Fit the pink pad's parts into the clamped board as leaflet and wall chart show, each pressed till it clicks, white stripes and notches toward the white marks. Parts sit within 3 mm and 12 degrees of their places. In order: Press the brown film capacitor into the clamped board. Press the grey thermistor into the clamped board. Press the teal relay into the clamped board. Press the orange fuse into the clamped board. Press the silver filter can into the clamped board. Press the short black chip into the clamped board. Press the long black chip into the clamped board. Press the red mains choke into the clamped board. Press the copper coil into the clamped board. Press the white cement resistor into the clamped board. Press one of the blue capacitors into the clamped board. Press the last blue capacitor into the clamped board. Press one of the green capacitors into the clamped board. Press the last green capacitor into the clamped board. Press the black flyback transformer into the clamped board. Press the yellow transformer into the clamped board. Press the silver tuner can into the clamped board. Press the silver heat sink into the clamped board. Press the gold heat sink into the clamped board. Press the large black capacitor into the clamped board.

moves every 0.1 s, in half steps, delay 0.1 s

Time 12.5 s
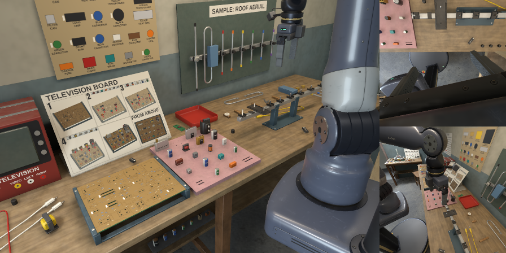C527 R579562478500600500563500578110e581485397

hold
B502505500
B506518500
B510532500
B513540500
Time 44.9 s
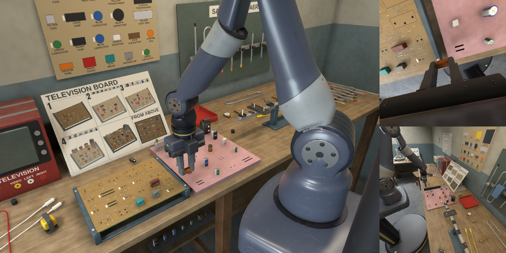C527 R484623404501600500582499557025e523494384

R406496437
R408496439
R406498439
R406498439
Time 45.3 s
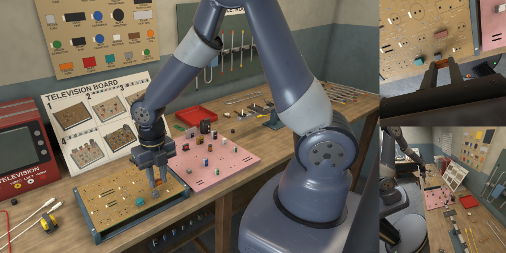C527 R464623391501600500582499557025e513499377

R408496439
R410500441
R415508444
R432522454
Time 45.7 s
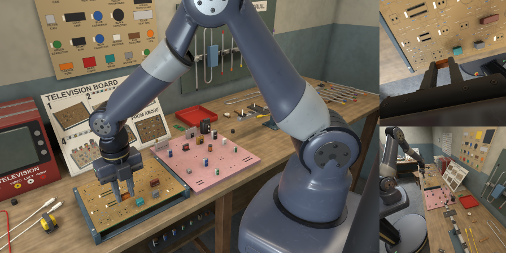C527 R444623377501600500582499557025e502507371

R452534468
R476536485
R493526495
R502512500
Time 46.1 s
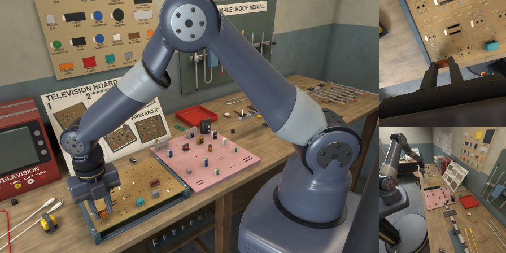C527 R435630371501600500582500557025e496514369

R504504501500500502500
hold
R502498502
hold
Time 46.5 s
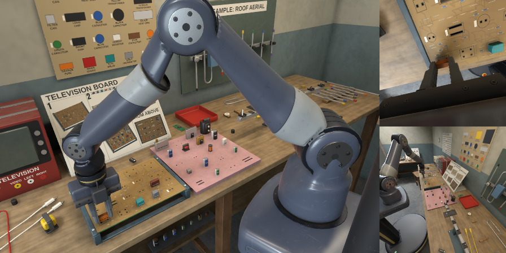C527 R435631371500600500582500557025e495514369

hold
hold
hold
R502496502
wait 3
R502502502
R502506502
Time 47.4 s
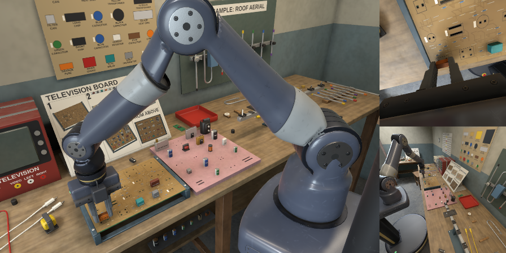C527 R435630371500600500582500557025e496514369

R502506502
R502506500
R502506500
R502506500
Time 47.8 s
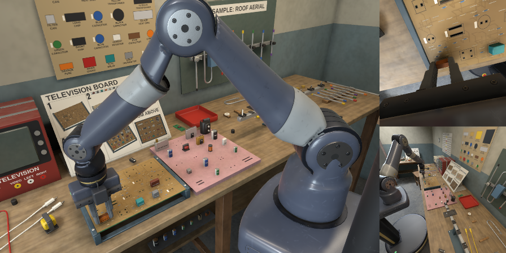C527 R435632371500600500582500557025e495515369

R502506502
hold
hold
R504502501500500498500
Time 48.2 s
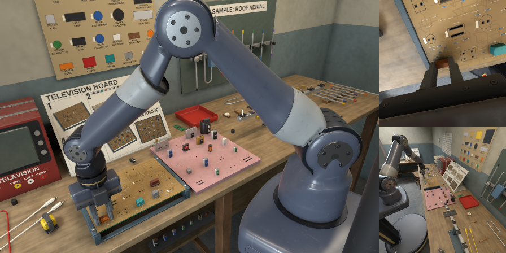C527 R435633371500600500582500557025e494515369

R504500501
R504498501
hold
R504498501500500500500
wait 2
R504498501500500500515
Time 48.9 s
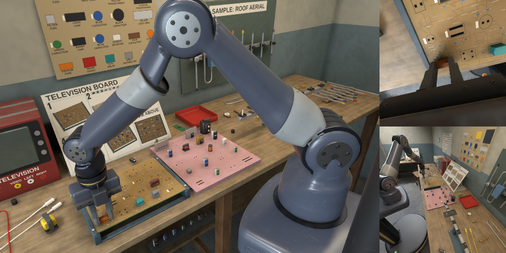C527 R435633371500600499582500557025e494515369

R504498501500500500507
R502498500
hold
hold
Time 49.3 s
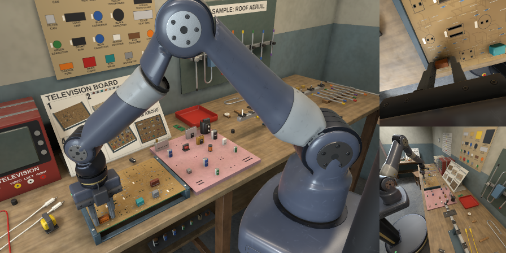C527 R435633371500600499582500557032e494515369

hold
R502476502
R505454505
R529456528
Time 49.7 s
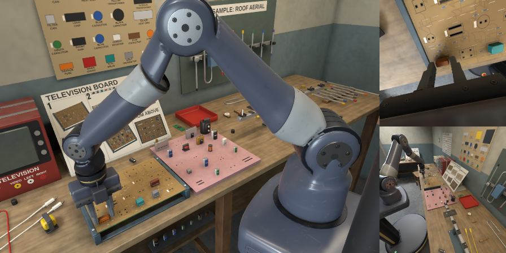C527 R435628372500600499582500557032e497512369

R555474553500500500492
R571486566
R573494569
R574498571
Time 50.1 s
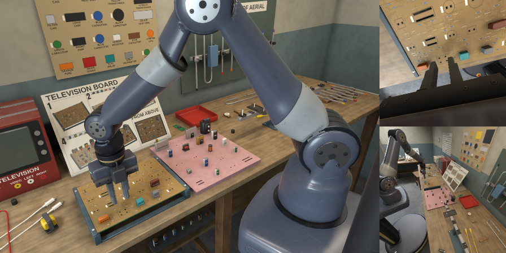C527 R448625385500600499582501557024e505505376

R576500573
R576500573
R576498571
R576498571
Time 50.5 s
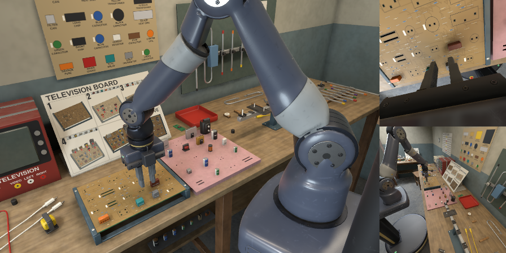C527 R464625401500600499582501557024e514500384

R576498573
R574500573
R576500571
R573502569
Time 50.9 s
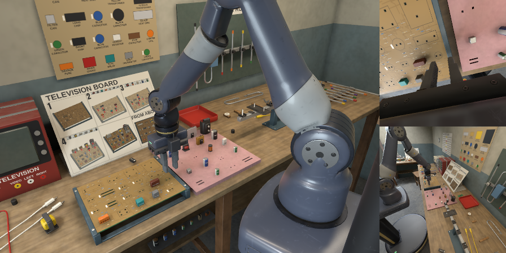C527 R481625417500600499582501557024e522497392

R568506564
R547526543
R523542521
R508540506
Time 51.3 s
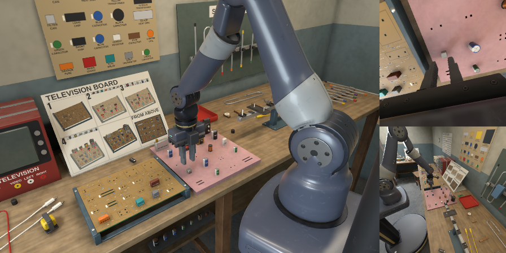C527 R491630427500600499582501557024e524499400

R502526502
R502512500
hold
hold
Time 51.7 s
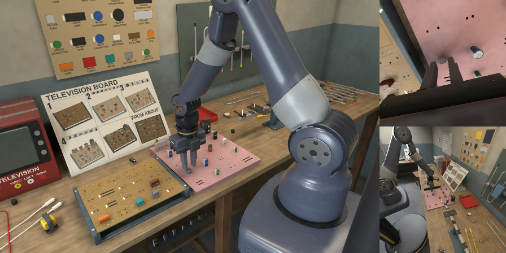C527 R491634427500600499582500557024e522501402

R500500500
R500502500
R500508500
R500514500
R500518500
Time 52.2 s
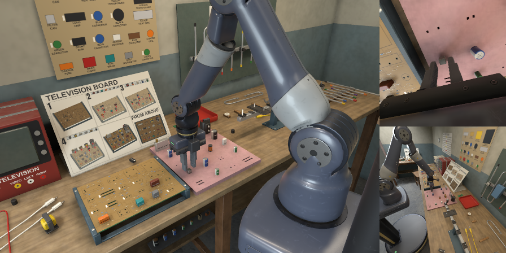C527 R491636427500600499582500557024e521503403

R500518500
R502512500
R502506500
R502502500
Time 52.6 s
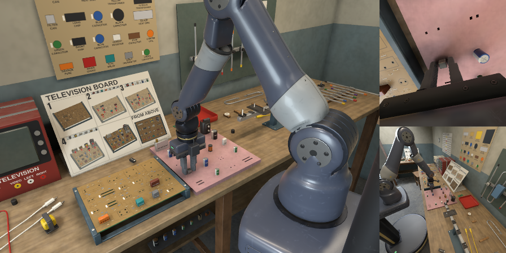C527 R490639427500600499582500557024e519504404

hold
hold
R502498500500500500476
hold
hold
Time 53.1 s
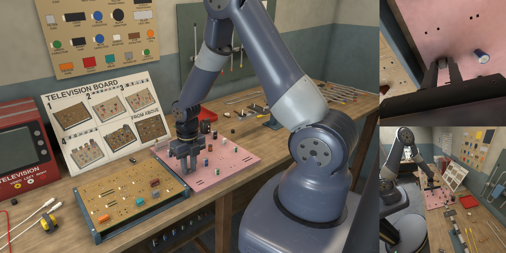C527 R491639427500600499582500557014e519504404

R500500500
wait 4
R500500498
hold
hold
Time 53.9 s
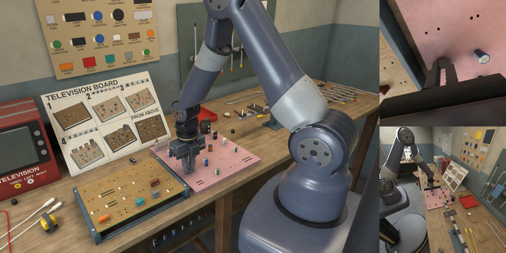C527 R490639427500600499582500557013e519504404

hold
R502478500
R497456497
R474444485
R447444473
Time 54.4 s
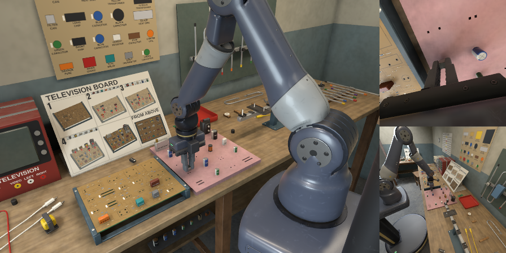C527 R489633426500600499583500556013e522500399

R426460464
R414480458
R410492457
R408496455
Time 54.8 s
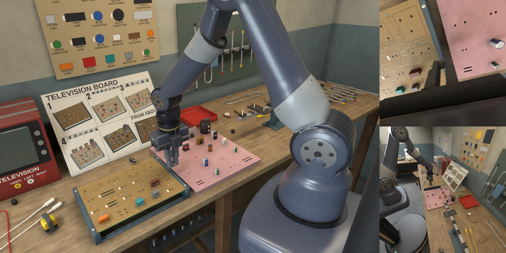C527 R473626418501600500582500557013e516501392

R410498455
R410500455
R410500457
R410500457500500502500
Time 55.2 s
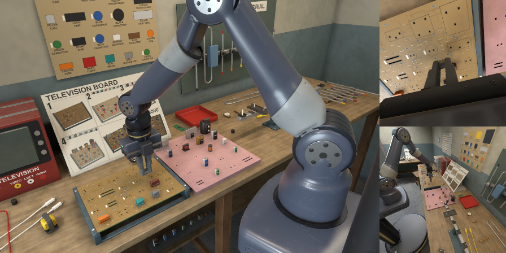C527 R453625408501600500582500557013e506507387

R412498455
R410498455
R413500458
R421502461
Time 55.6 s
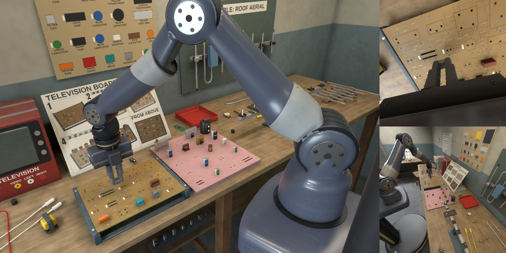C527 R433625398501600500582499557013e495516382

R435508466
R451516476
R473520488
R493518495
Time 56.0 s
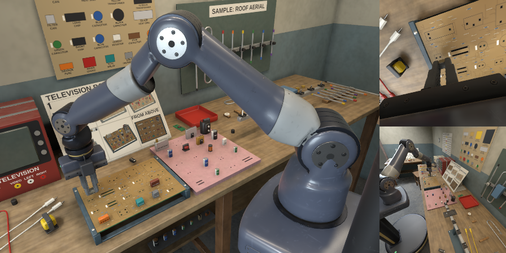C527 R419628391501600500582500557013e488524380

R502508500
hold
hold
R502498502
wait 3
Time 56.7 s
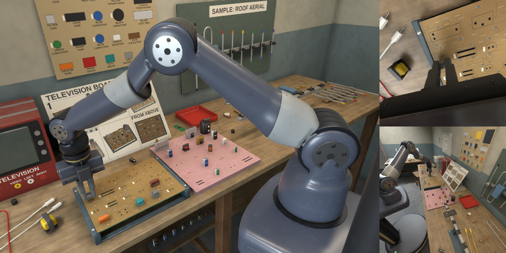C527 R419630391500600500582500557013e488525380

R504496501
hold
R502498502
hold
R502500502
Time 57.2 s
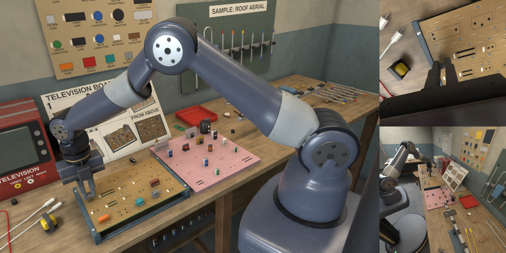C527 R419630391500600500582500557013e488525380

R502504502
R502508502
R502508502
R502506500
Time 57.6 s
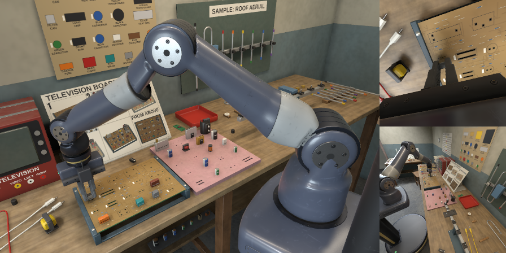C527 R419632392500600500582500557013e488526380

R502506500
R502506500
R502504502
hold
hold
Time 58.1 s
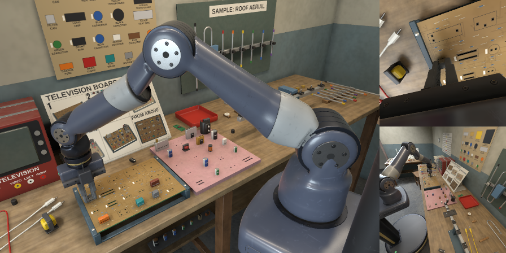C527 R419633392500600500582500557013e487527380

R502500502
R502498502
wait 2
R502498502500500500514
R502498502500500500507
R502498500
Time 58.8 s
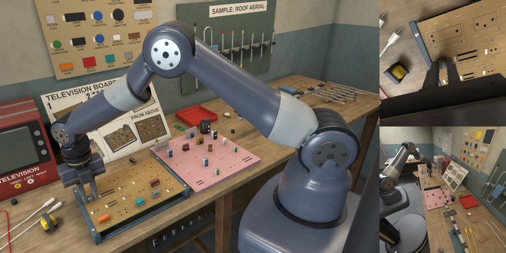C527 R419633392500600499582500557022e487527380

hold
hold
hold
R503472503
R507452511500496500500
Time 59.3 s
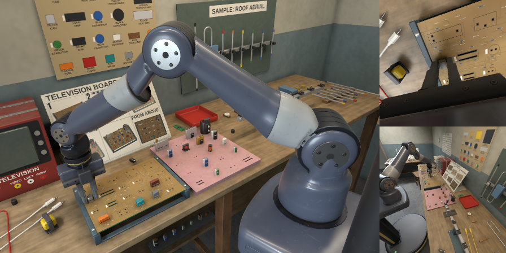C527 R419633392501600500582500557020e488526380

R513460530500482500500
R517482549500470500516
R518496553500464500500
R519502547500462500500
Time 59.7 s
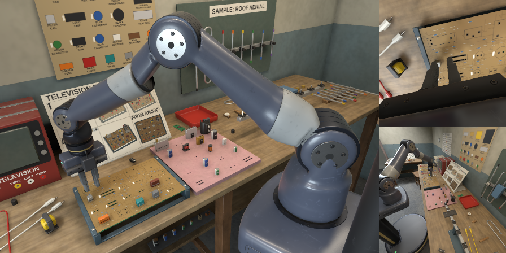C527 R421626399500600500572500569027e491522384

R516504543500462500500
R515502540500464500500
R515502538500464500500
R514502536500464500500
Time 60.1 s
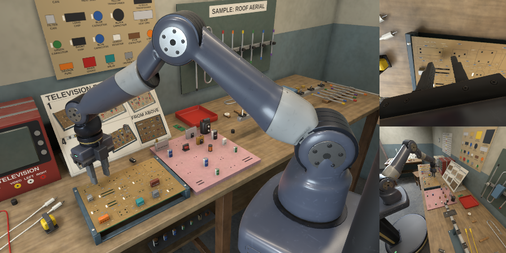C527 R424627408500600499550500587036e492523389

R514504536500462500500
R514504534500464500500
R514502534500464500500
R511500532500464502500
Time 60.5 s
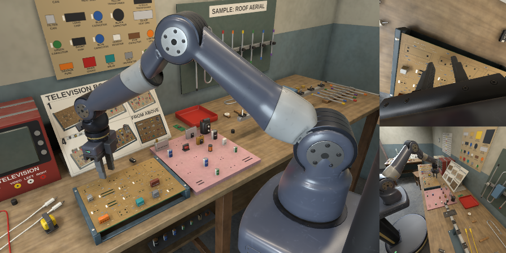C527 R427628416501600499524501597036e493524393

R512502534500464502500
R514502534500462500500
R514502534500462500500
R513502532502464500500
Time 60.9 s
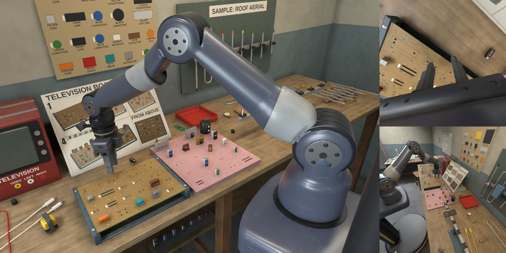C527 R429629424500600499495501600036e494524397

R514502534502464500500
R514502534500464500500
R514504534500464500500
R514504536500462500500
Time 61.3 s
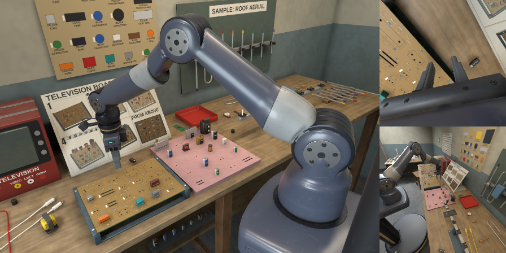C527 R431630431501600499468501595036e495526401

R515502538500462502500
R515502540500464502500
R516504543500464500500
R517508545500464500500
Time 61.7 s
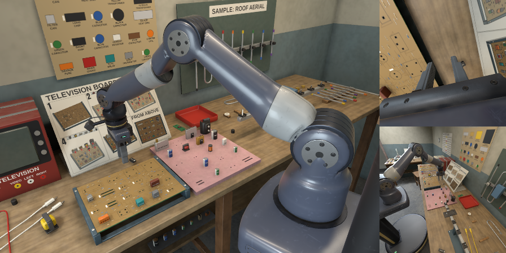C527 R434631440500600499442501582036e496528406

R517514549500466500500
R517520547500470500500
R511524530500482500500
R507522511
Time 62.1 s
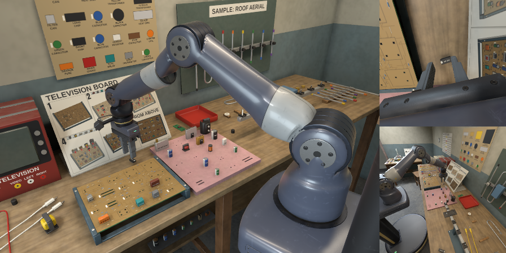C527 R437635450500600499425501566036e497532411

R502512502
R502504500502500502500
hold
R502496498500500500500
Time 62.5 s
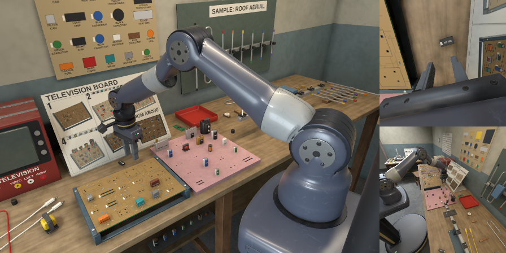C527 R437637451500600500424500565036e496533412

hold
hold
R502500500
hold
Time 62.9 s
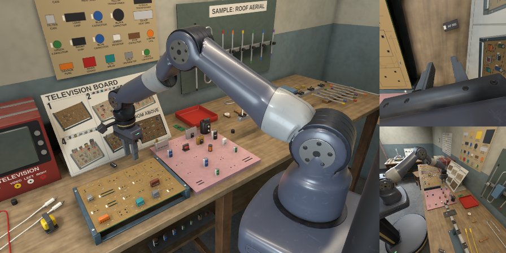C527 R437637450500600499424501565036e496533412

hold
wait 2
R500480498500504500500
R495462497500508500500
R490466494500520500500
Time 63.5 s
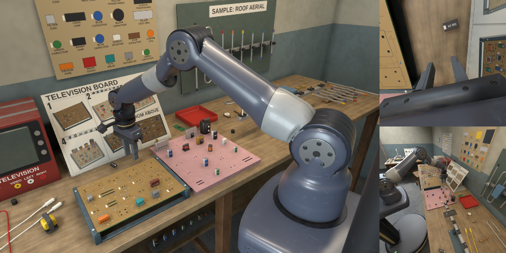C527 R437635450500600499425500566036e497531411

R487484495500532500488
R487496495500536500500
R488498494500536500500
R488498494500536502500
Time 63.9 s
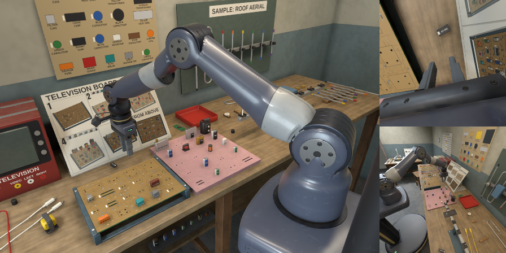C527 R434632449500600499442501582024e496532410

R491498496500536500500
R491498496500536500500
R490498494500536500500
R490498494500536500500
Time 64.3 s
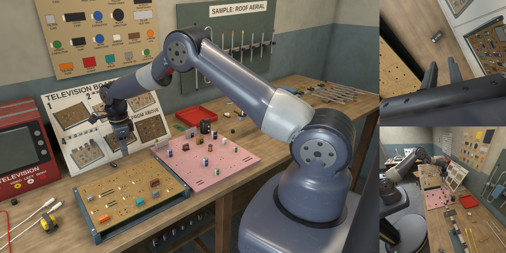C527 R431631448500600500467500594024e495533409

R491500496500536500500
R491500498500536502500
R493500497500536502500
R493500495500536500500
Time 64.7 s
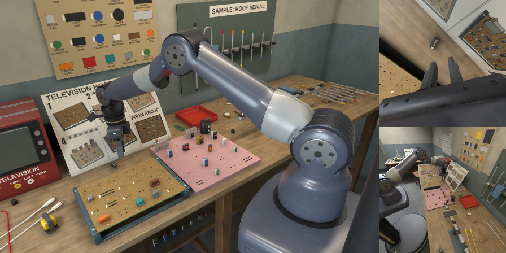C527 R429632447500600500494500600024e493535409

R491500496500536500500
R491500496500536500500
R491500496500536500500
R490500494500536500500
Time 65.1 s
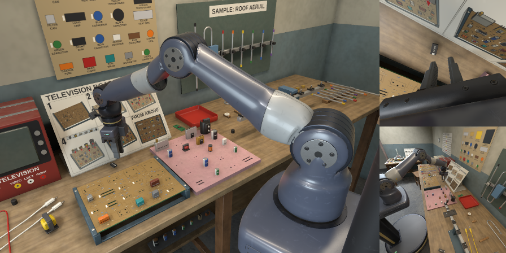C527 R427632446500600500522500598024e492537408

R488500494500536500500
R488502494500536502500
R488504494500536502500
R488508494498536500500
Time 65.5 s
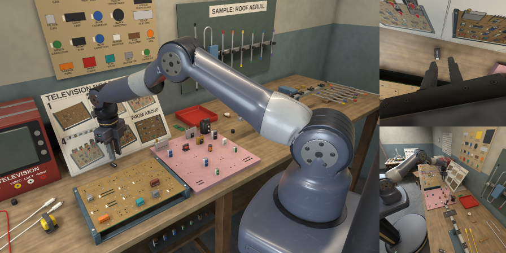C527 R424633445500600500547500588024e491539408

R487514495498534500500
R491518496500522500500
R495518497500510500500
R500512498
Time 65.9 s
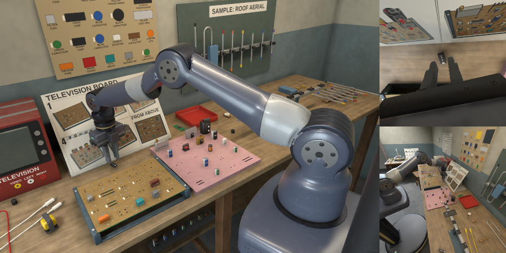C527 R421636444500600499565500576024e489544408

hold
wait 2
R502498502
hold
R502496502
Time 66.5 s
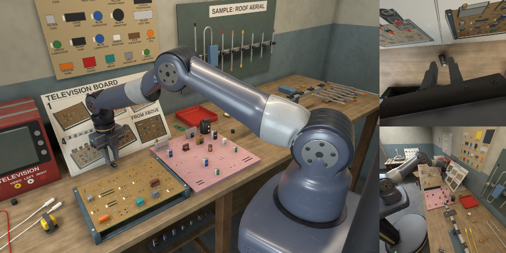C527 R421637444500600499565500576024e488544408

hold
hold
hold
R504506499
R504512499
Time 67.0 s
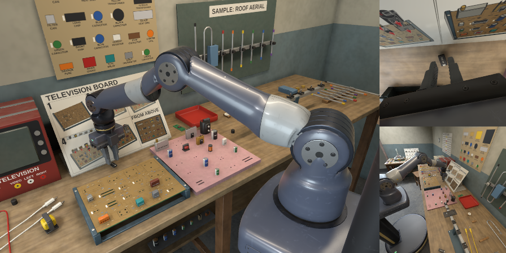C527 R421638444500600499565500576024e488544408

R504516499
R502514500
R502510500
R502504500
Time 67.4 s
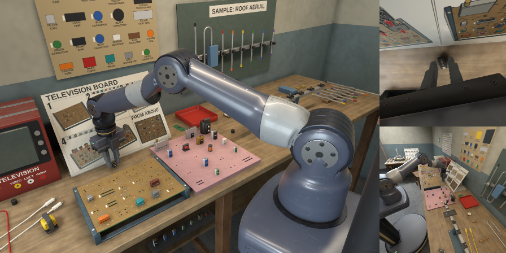C527 R421641444500600499565500576024e488546408

hold
hold
R502498500500500502476
hold
hold
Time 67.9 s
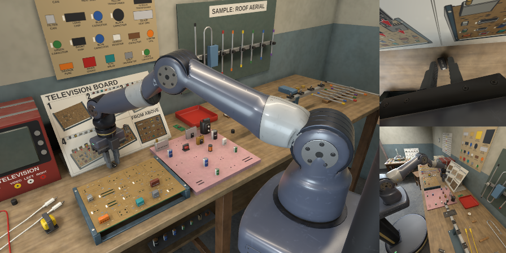C527 R421641444500600499565501576019e488546408

hold
R502500500
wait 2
R504474499
R505450493500504500500
